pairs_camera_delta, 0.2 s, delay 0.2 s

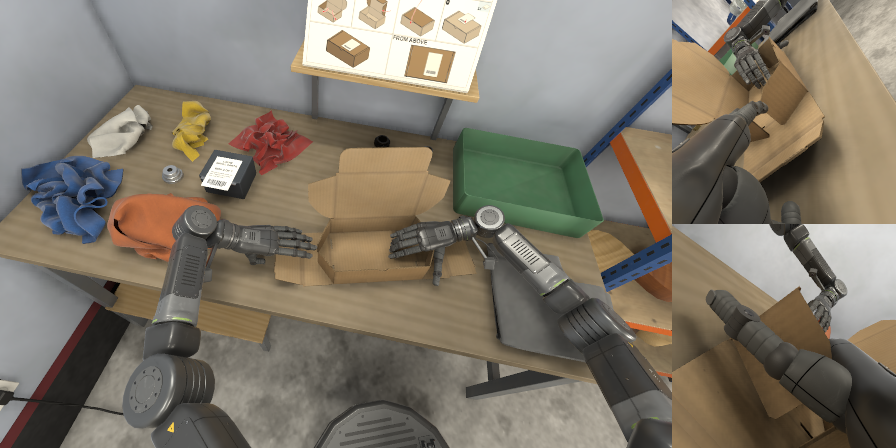R 196 80 856, -57 38 73, -79 -2 -61, 32, tips 115 53 52, 22 106 124, 3 95 125, -13 87 121, -29 103 103. L -155 94 786, 18 48 86, -98 17 11, 96, tips 16 -17 107, 26 -141 99, 5 -153 102, -18 -145 98, -38 -122 86. Base. Camera 734, 6 -55 -83

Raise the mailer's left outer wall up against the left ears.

R: position x=-2 y=+10 z=+9 rotation rx=-1.5 ry=-0.7 rz=+0.0 grip=-1 thumb thumb_x=+0 thumb_y=+0 thumb_z=-1 index index_x=+1 index_y=+1 index_z=-1 middle middle_x=+0 middle_y=+0 middle_z=-1 ring ring_x=+0 ring_y=+0 ring_z=+0 little little_x=+1 little_y=+1 little_z=+0 | L: position x=+9 y=+4 z=+9 rotation rx=-0.2 ry=-2.1 rz=+1.3 thumb thumb_x=+0 thumb_y=+0 thumb_z=+0 index index_x=+0 index_y=+0 index_z=+0 middle middle_x=+0 middle_y=+0 middle_z=+0 ring ring_x=+0 ring_y=+0 ring_z=+0 little little_x=+0 little_y=+0 little_z=+0 | base forward=+0 left=+0 turn_left=+0.0
